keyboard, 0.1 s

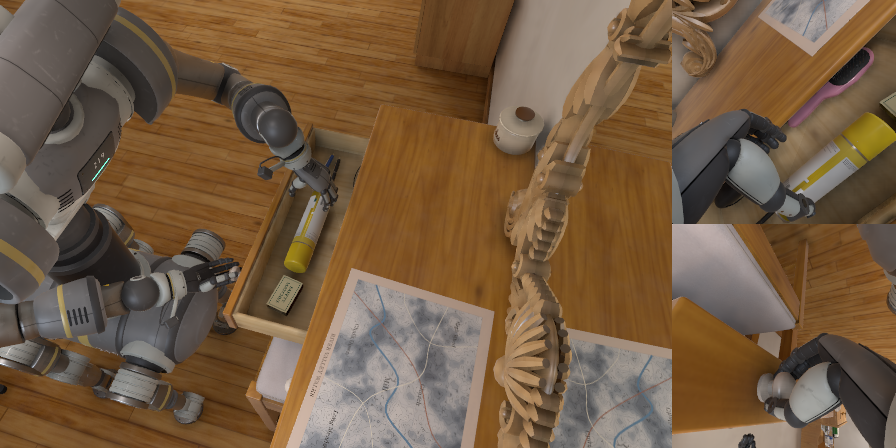R -221 905 466, 95 -25 19, 14 87 48, 20, tips 13 23 104, 18 54 105, 3 57 105, -10 51 102, -23 53 92. L -54 799 598, -20 98 9, -93 -21 29, 67, tips 13 1 104, 17 -79 105, 3 -79 105, -11 -80 102, -23 -79 90. Camera 940, 0 83 56, 100 -1 0

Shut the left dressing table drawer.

R> d8 s3 x15 L> r6
